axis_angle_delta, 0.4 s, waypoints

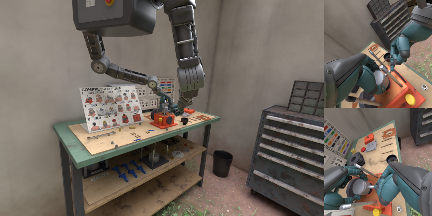R 475 -49 125, -2 87 -50, 84 -26 -47, 0, tips 21 44 81, 17 47 124, 6 43 75, -10 40 67. L 489 6 140, 3 0 -100, -89 45 -3, 40, tips 16 -19 125, 24 -73 125, 6 -74 125, -10 -43 56. Base. Camera -525 -546 425, 84 48 -24, 51 -86 6

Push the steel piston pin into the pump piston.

right position: 0.0 0.1 0.3; thumb: 0.0 0.0 0.0; index: 0.0 0.1 0.1; middle: 0.0 0.0 0.0; ring: 0.0 0.0 0.1
left position: 0.0 0.0 0.1; gripper: 2.5; thumb: 0.0 -2.1 -0.5; index: -0.1 1.1 -0.3; middle: 0.0 0.8 -0.3; ring: 0.0 0.0 0.0
base: 0.0 0.0 0.0
